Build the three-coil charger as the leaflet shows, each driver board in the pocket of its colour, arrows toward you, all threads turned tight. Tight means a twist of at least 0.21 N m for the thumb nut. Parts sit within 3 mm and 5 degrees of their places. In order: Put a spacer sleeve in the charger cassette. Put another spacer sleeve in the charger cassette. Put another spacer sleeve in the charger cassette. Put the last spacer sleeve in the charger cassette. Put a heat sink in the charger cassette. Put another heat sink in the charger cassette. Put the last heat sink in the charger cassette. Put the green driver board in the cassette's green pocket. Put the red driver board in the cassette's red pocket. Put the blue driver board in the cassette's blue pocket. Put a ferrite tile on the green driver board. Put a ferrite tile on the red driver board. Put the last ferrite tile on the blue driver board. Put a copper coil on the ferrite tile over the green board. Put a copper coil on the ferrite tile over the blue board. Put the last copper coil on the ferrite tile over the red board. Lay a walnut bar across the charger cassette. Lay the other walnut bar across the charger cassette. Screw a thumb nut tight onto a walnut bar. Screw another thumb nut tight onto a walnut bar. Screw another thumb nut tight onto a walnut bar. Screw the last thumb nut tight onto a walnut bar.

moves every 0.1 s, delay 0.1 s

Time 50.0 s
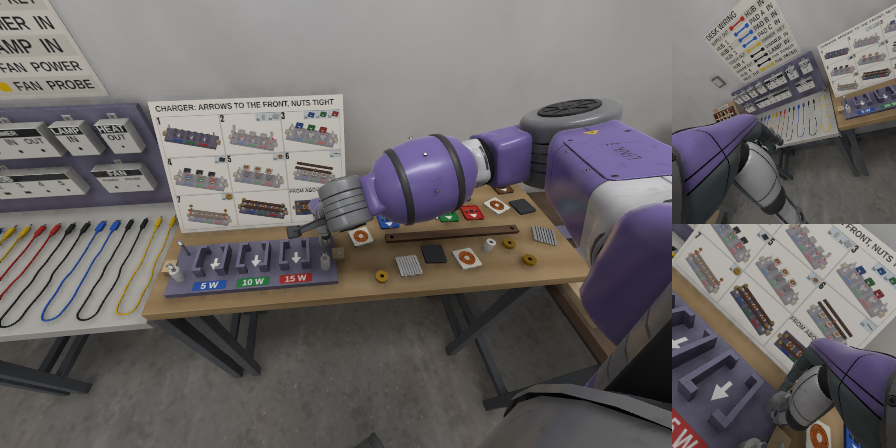C549 R494614342501600501470499596009t515529624i516562626m506544563r490542556e574545324 L404531217500600500553500415096t515512623i521394624m504394625r487393622e417530138 E468549

Rt500497500i499504500m500500501
Rt500499500m500498504r500499505
Rm500499507
R501495500t500498500i500503500m500500505r500499505
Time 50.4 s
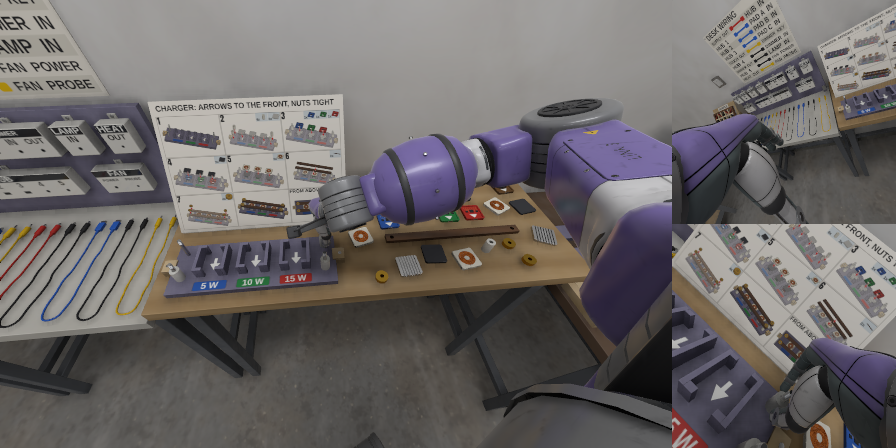C549 R494614342501600501470499596013t515527624i515567626m506543567r490541560e574545324 L404531217500600500553500415096t515512623i521394624m504394625r487393622e417530138 E468549

R503486500m500500503r500499505
R514483499m500501504r500499504e516487495
R532488499500498500500
R545495499500497500500t500499500m500501503r500500501
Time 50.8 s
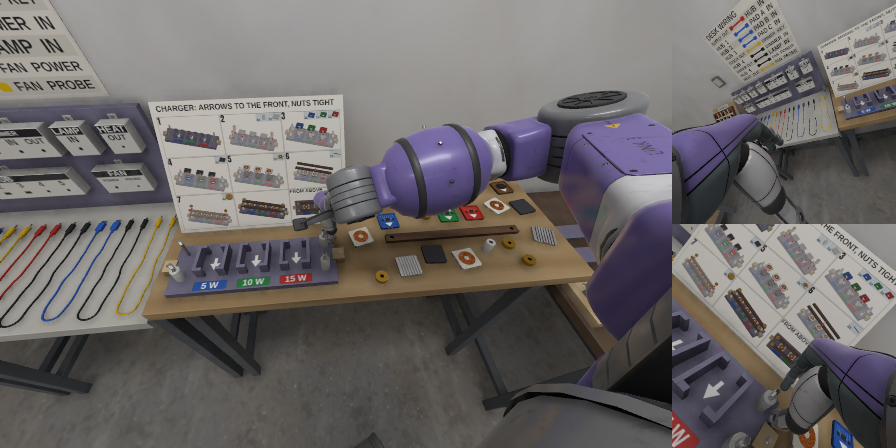C549 R501608342501600501469499595016t515525624i515569626m506544572r490540565e582540321 L404532217500600500553500415096t515512623i521394624m504394625r487393622e418530138 E468549

R550499499500497500500m500500502r500500501
R551500500500497500500m500500502
R549502499499497500500
R550503499499497500500
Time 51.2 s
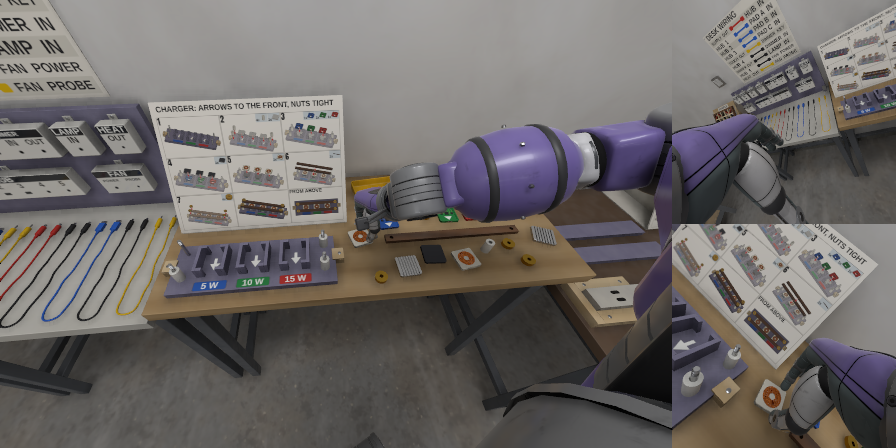C549 R523608342501600501465499594017t515524624i515569626m506544574r490540566e602535306 L404532217500600500553500415096t515512623i521394624m504394625r487393622e418530138 E468549

R551502499500497500500
R552502499500498500500
R550502500500498500500e525486457
R550503500500497500500e520488458
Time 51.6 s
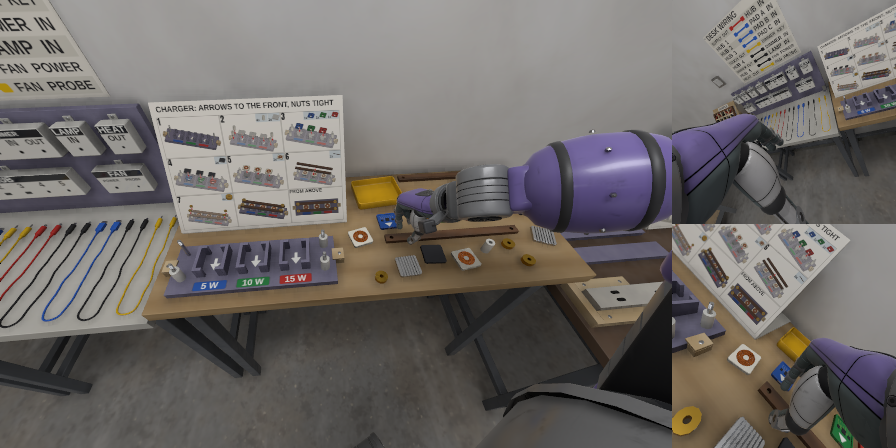C549 R545609341501600501461499592017t515524624i515569626m506544574r490540566e615528287 L404532217500600500553500415096t515512623i521394624m504394625r487393622e417530138 E468549

R551502500500497500500
R550502499499497500500
R549503499499497500500
R550503499500497500500
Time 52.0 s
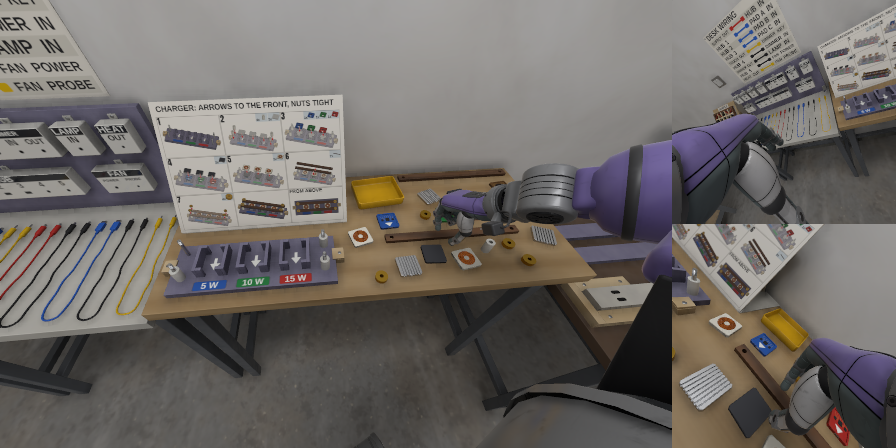C549 R567610341500600500457500590017t515524624i515569626m506544574r490540566e620520273 L404531217500600500553500415096t515512623i521394624m504394625r487393622e417530138 E468549

R550503499500497500500
R544502499
R531500501500499500500
R524500501500498500500
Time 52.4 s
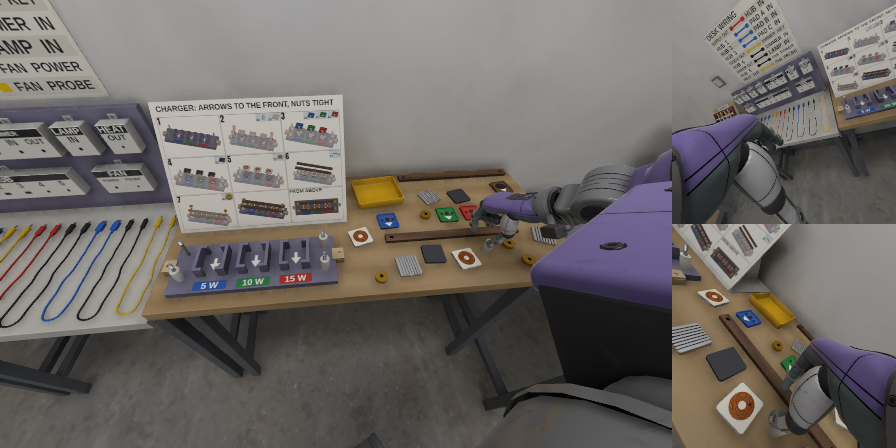C549 R586611341500600501454499589017t515524624i515569626m506544574r490540566e615505277 L404531217500600500553500415096t515512623i521394624m504394625r487393622e417530138 E468549

R517502500
R509502499
hold
R500500499
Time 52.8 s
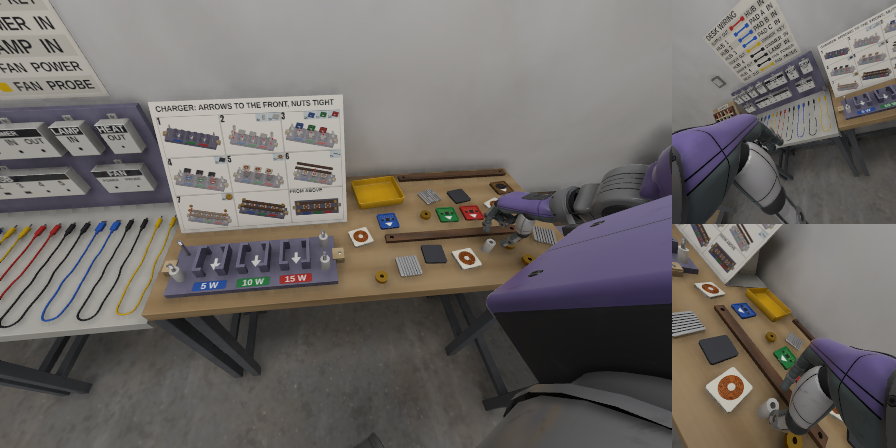C549 R591611341500600501453499588017t515524624i515569626m506544574r490540566e612501282 L404531217500600500553500415096t515512623i521394624m504394625r487393622e417530138 E468549

hold
R500502500
R500508499499499500500
R500512499
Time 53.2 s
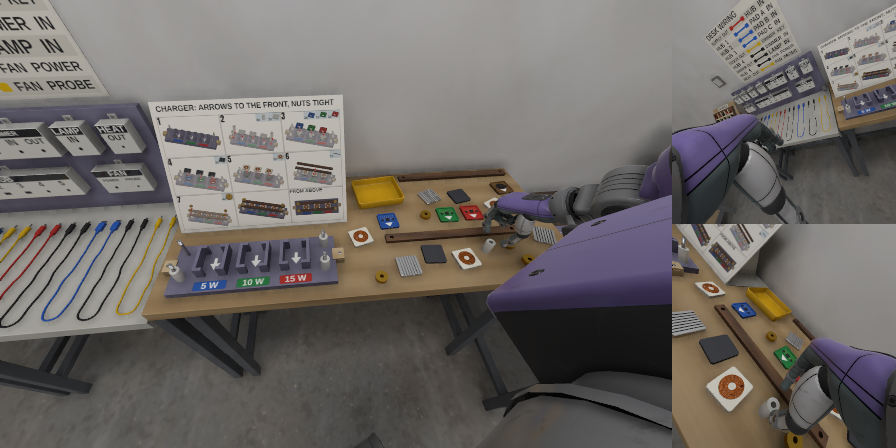C549 R591613341500600500452500588017t515524624i515569626m506544574r490540566e612502282 L404531217500600500553500415096t515512623i521394624m504394625r487393622e417530138 E468549

R500513500
R499511500t500504500i500494500
R500508500t500505500i500493500
R500505500t500505500i500493499
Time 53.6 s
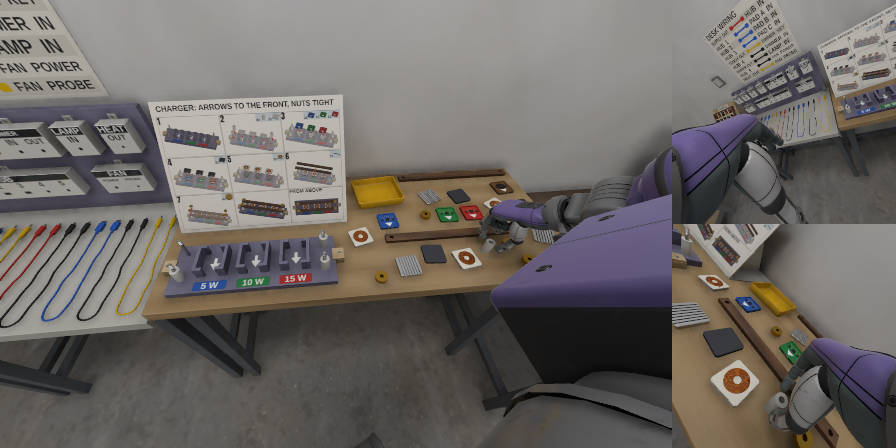C549 R590617341500600500452500588012t515527624i515565626m506544574r490540566e614507283 L404531217500600500553500415096t515512623i521394624m504394625r487393622e417530138 E468549

R500502500500500499500t500504500i501492499
Rt500504500i501494500
Rt500501500i500499500
Rt501505498i501496498m500500499r500500499
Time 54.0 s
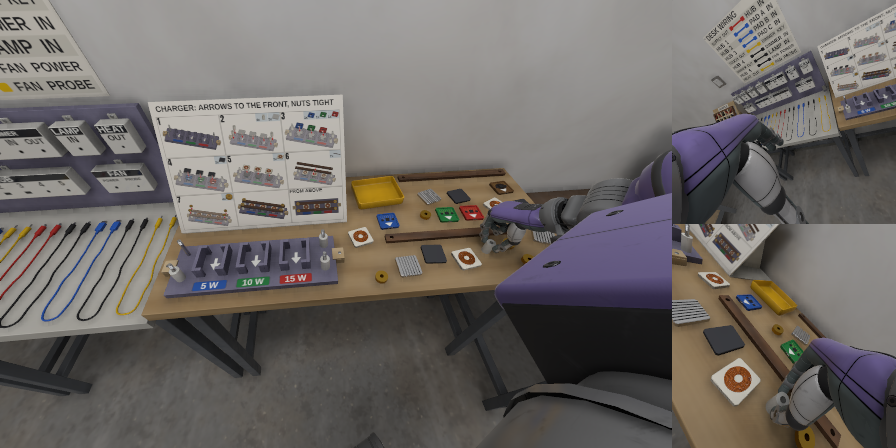C549 R591618341501600500452500588008t515529625i516560626m506544574r490540566e614508282 L404531217500600500553500415096t515512623i521394624m504394625r487393622e417530138 E468549

Rt501510497i501492497m500500497r500500497
Rt501511496i502490496
Rt501510497m500500497r500500497
Rt501511497i502489496m500500497r500500497
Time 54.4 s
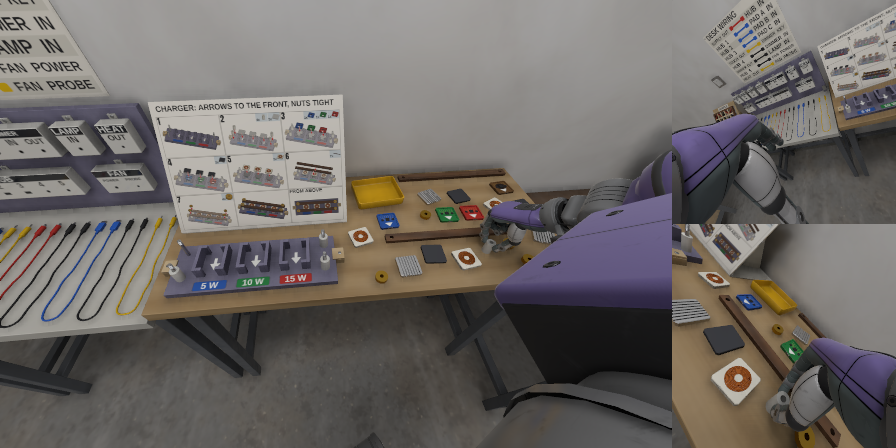C549 R591618341501600500452501588006t515531624i516560625m506544571r490540563e614508282 L404531217500600500553500415096t515512623i521394624m504394625r487393622e417530138 E468549

R499497500i501490497m500500497
R494489501m500500497r500500497
R487484503
R477487504i502489497m500500497r500501497
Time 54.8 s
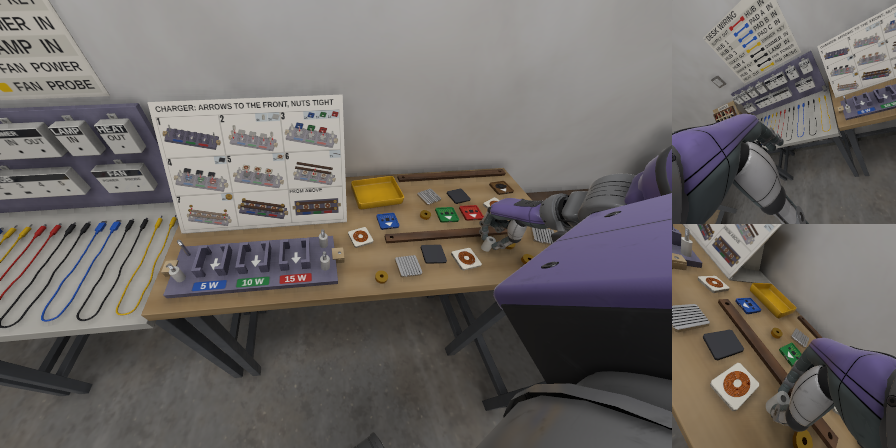C549 R588614341501600500452501588006t515531624i516560625m507544568r490540559e614505281 L404531217500600500553500415096t515512623i521394624m504394625r487393622e417530138 E468549

R471492505
R468495506m500500497r500501498
R460495508
R453495509
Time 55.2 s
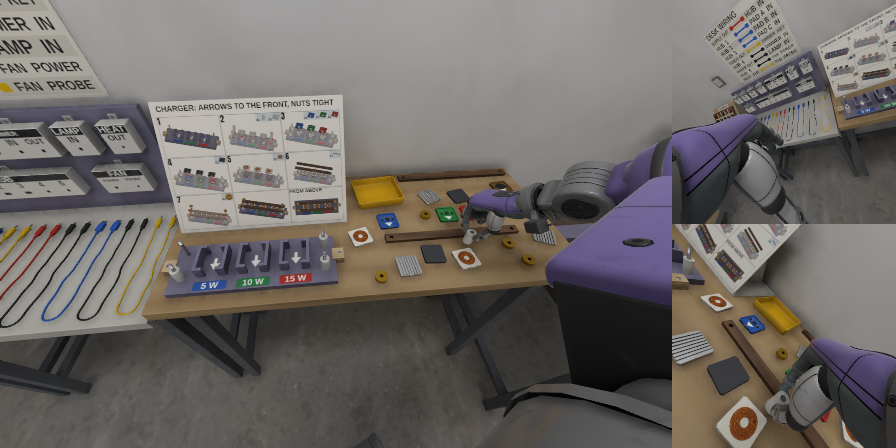C549 R573611344501600500452501588006t515531624i516560626m507544564r490542557e618516276 L404531217500600500553500415096t515512623i521394624m504394625r487393622e417530138 E468549

R449495510i501489496m500501498r500501499
R450495510
R450496510
R450496509
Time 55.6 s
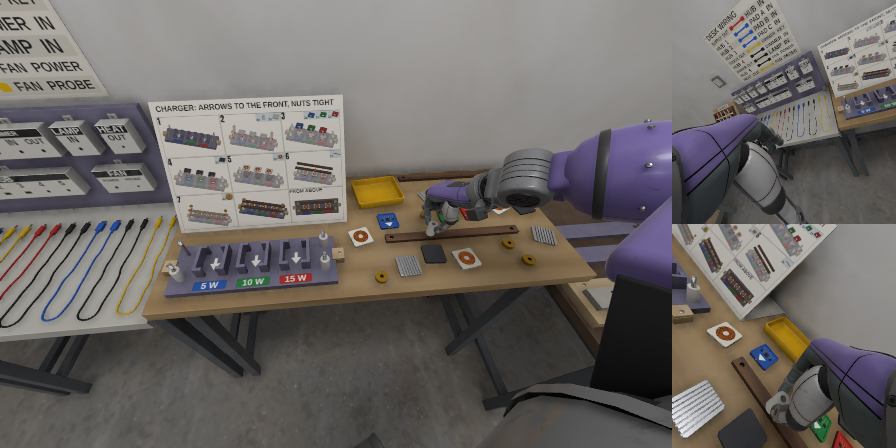C549 R551609348501600500452501588006t515531624i516560625m507545562r490543556e615526287 L404531217500600500553500415096t515512623i521394624m504394625r487393622e417530138 E468549

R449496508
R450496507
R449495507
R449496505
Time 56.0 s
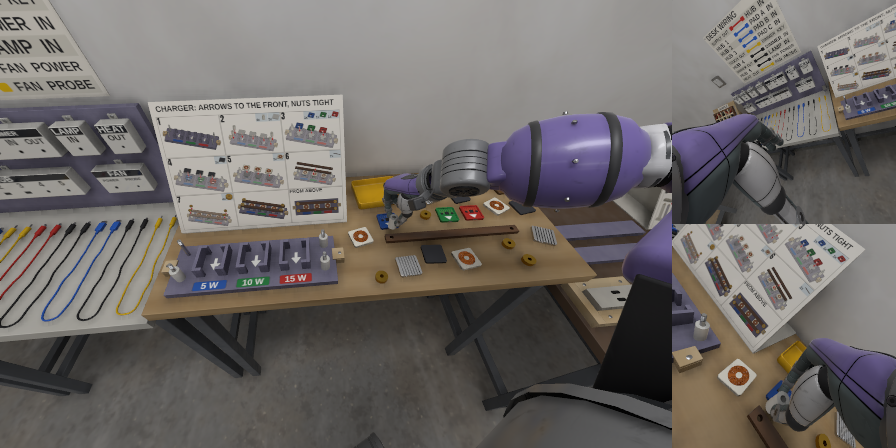C549 R528607352501600500452501588006t515531624i516560625m507545562r490543556e606534302 L404531217500600500553500415096t515512623i521394624m504394625r487393622e417530138 E468549

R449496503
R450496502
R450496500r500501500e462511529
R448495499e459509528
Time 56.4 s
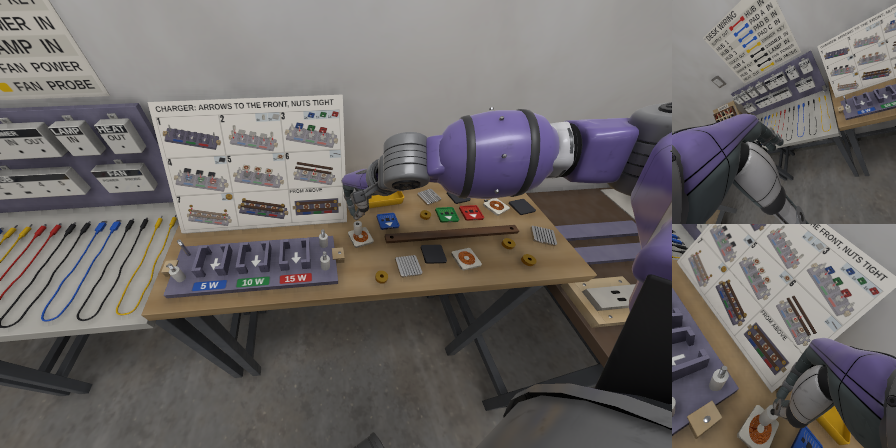C549 R506605352501600499452501588000t516539622i517551623m507545562r490543556e590541316 L404532217500600500553500415096t515512623i521394624m504394625r487393622e417530138 E468549

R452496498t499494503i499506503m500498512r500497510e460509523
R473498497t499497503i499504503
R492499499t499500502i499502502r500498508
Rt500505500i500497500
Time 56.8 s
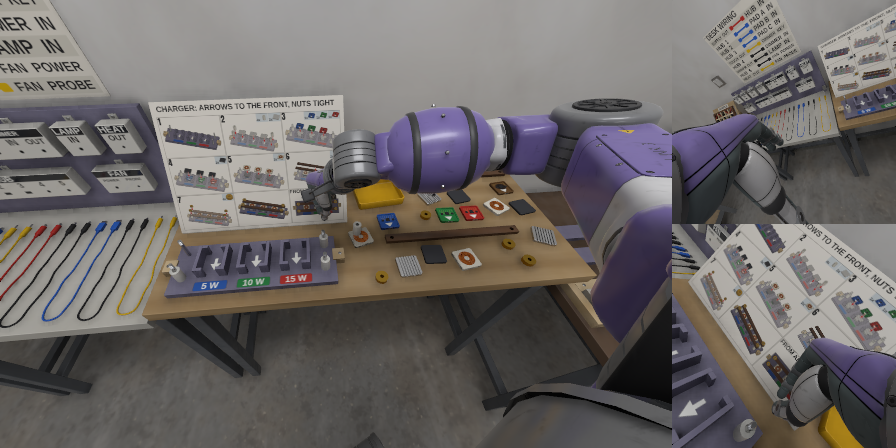C549 R493604352501600500452501588000t515536625i516556626m507543574r490540565e579543322 L404532217500600500553500415096t515512623i521394624m504394625r487393622e418530138 E468549

Rt500506500i501495500
Rt500505500
Rt500501500i500498500
R506501500t500497500i500502500
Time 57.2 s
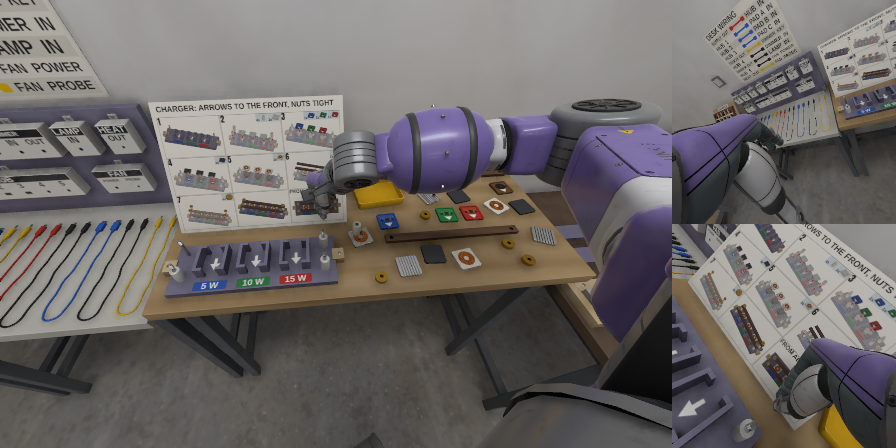C549 R493604352501600500452501588000t515540625i517553626m507543574r490540566e579543322 L404532217500600500553500415096t515512623i521394624m504394625r487393622e418530138 E468549

R514503501t500491500i499509500
R518505501t500486500i499516500
R519505501t500487500i498517500
R519505500i499509499
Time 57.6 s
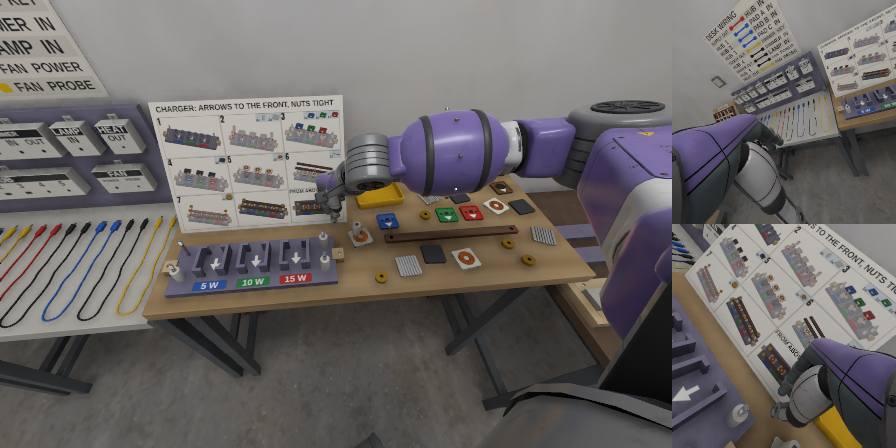C549 R500606352501600500452500588013t515527625i515566626m507543574r490540566e585542319 L404532217500600500553500415096t515512623i521394624m504394625r487393622e417530138 E468549

R519505500
R519505501
R519504501
R519504501500500501500
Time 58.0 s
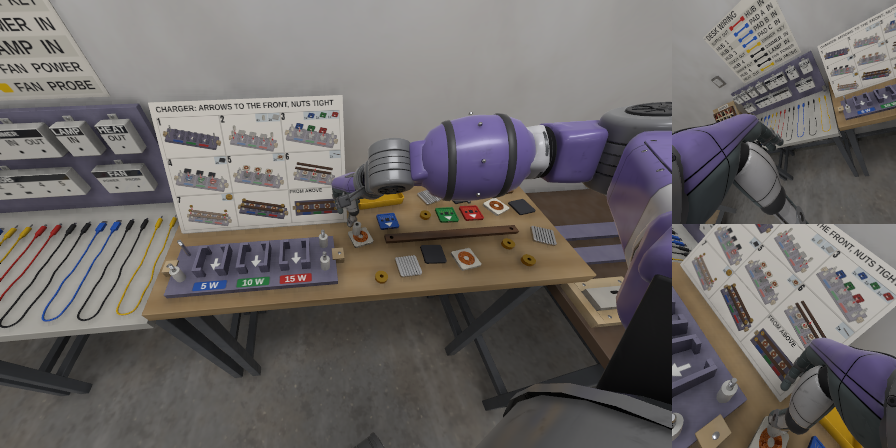C549 R508608352501600500452500588017t515524625i515569625m507543574r490540566e592541315 L404532217500600500553500415096t515512623i521394624m504394625r487393622e417530138 E468549

R518504501
R512503500
hold
hold
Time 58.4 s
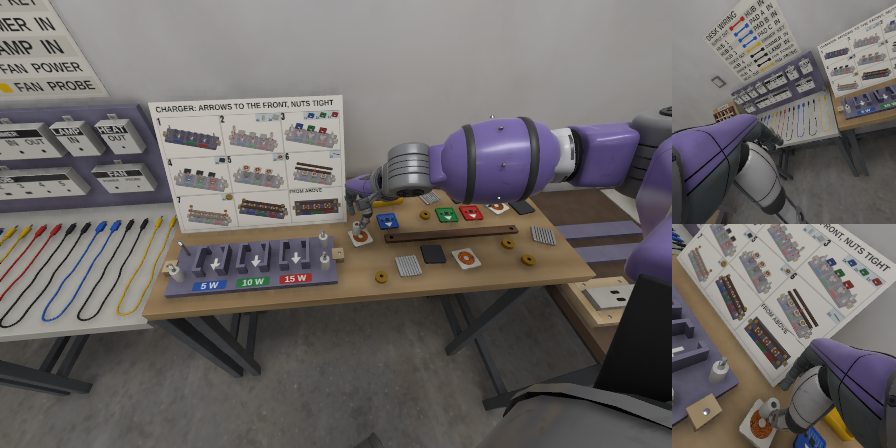C549 R513609353500600500452500588017t515524625i515569625m507543574r490540566e596540312 L404532217500600500553500415096t515512623i521394624m504394625r487393622e417530138 E468549

R500506501500501499500
R500512501
R500513500
R500512500t500505499i500498500
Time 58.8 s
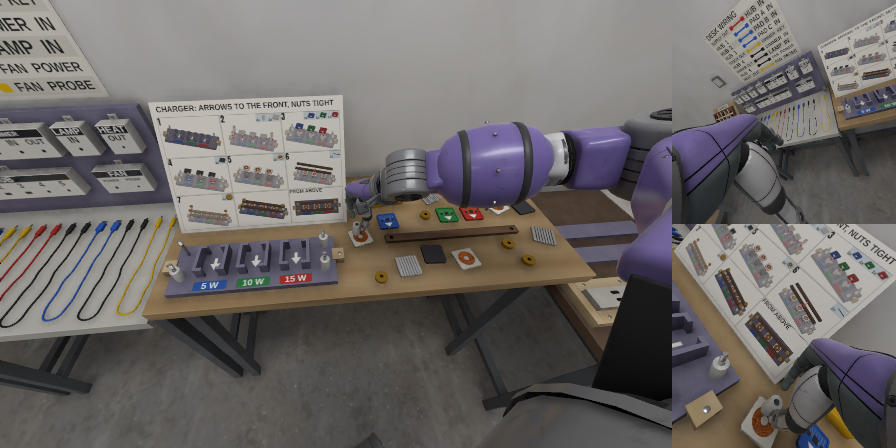C549 R514613353501600500453500588017t515524625i515569625m507543574r490540566e595541312 L404532217500600500553500415096t515512623i521394624m504394625r487393622e417530138 E468549

R500509500t500507499i500496500
R500505500i500496500
R500503500t500504500i500495500
Rt500503500i500495500
